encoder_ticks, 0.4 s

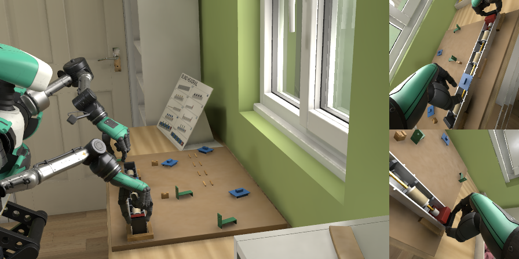R joints 117 86 -100 135 51 -76 48, 489 -322 74, 1 -30 -95, 100 3 1, 20, tips 15 22 124, 15 71 126, 7 44 65, -10 41 57, -21 40 52. L joints 133 37 -100 130 73 -68 62, 449 0 139, 8 12 -99, -82 57 0, 9, tips 15 -29 124, 15 -64 126, 7 -43 74, -10 -40 66, -21 -39 59. Torso joints 118. Base. Camera 457 -1504 686, 16 94 -30, 98 -18 -4
3379,3024,907,3587,2625,1185,2590,20,15,22,124,15,71,126,7,44,65,-10,41,57,-21,40,52,3566,2471,908,3522,2878,1271,2750,9,15,-29,124,15,-64,126,7,-43,74,-10,-40,66,-21,-39,59,118,0,0,2048

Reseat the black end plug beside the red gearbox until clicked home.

3383,3025,913,3589,2634,1179,2586,6,16,33,122,17,58,123,7,44,63,-11,42,56,-21,41,51,3566,2471,908,3523,2878,1270,2750,9,15,-29,124,15,-65,125,7,-43,74,-10,-40,66,-21,-39,59,118,0,0,2048
